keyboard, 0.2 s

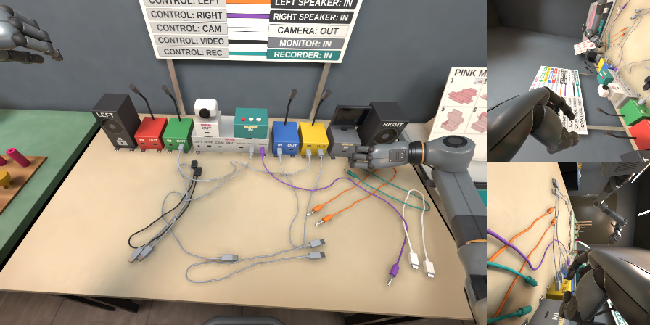R 352 522 458, -36 62 69, -93 -16 -34, 10, tips 17 28 108, 26 65 109, 6 44 75, -13 40 67. L -394 199 444, 5 67 74, -95 26 -17, 11, tips 16 -27 124, 25 -65 125, 6 -43 75, -13 -40 67. Base. Head 0 50. Camera 600, 0 77 64, 100 0 0

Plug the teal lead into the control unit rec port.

R> d12 f24 s12 k4 e3 j1 x1
